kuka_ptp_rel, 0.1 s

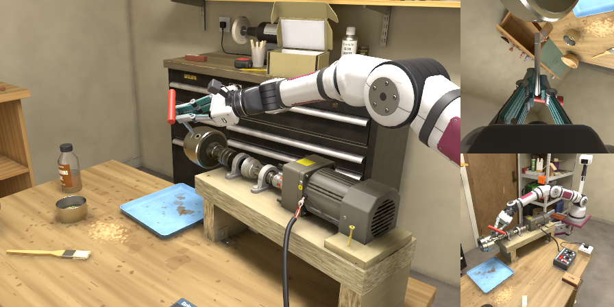R joints 111 64 -1 45 88 37 41, 102 -888 301, 28 -92 -29, 69 40 -60, 9. Torso joints 377. Camera 823 -145 599, -72 -59 -36, -64 77 0

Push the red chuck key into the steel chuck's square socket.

PTP_REL {A1 0.22, A2 0.35, A3 0.02, A4 -0.29, A5 0.00, A6 0.19, A7 -0.11}
GRIP(0.3)
